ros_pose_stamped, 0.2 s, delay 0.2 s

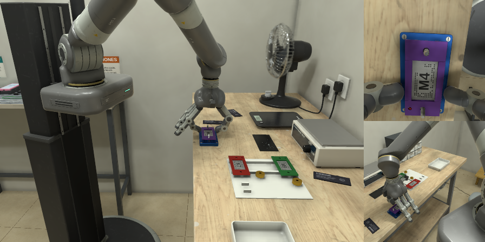R 457 175 29, -1 -2 -100, -95 -32 2, 49, tips 0 -38 159, 30 115 165, 0 35 161, -30 116 164. Camera 705 -758 459, -33 87 -38, 94 35 -1
pose: {position: {x: 0.4565, y: 0.1748, z: 0.0289}, orientation: {x: 0.813, y: -0.582, z: 0.000, w: 0.010}}
gripper: {position: 0.0489}
thumb: {thumb_x: 0.0000, thumb_y: -0.0377, thumb_z: 0.1589}
index: {index_x: 0.0303, index_y: 0.1147, index_z: 0.1655}
middle: {middle_x: 0.0000, middle_y: 0.0346, middle_z: 0.1608}
ring: {ring_x: -0.0303, ring_y: 0.1163, ring_z: 0.1638}

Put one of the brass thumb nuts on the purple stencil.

pose: {position: {x: 0.4724, y: 0.1593, z: 0.0692}, orientation: {x: 0.777, y: -0.629, z: -0.002, w: 0.010}}
gripper: {position: 0.0367}
thumb: {thumb_x: 0.0000, thumb_y: -0.0304, thumb_z: 0.1580}
index: {index_x: 0.0303, index_y: 0.1243, index_z: 0.1570}
middle: {middle_x: 0.0000, middle_y: 0.0270, middle_z: 0.1602}
ring: {ring_x: -0.0303, ring_y: 0.1247, ring_z: 0.1568}
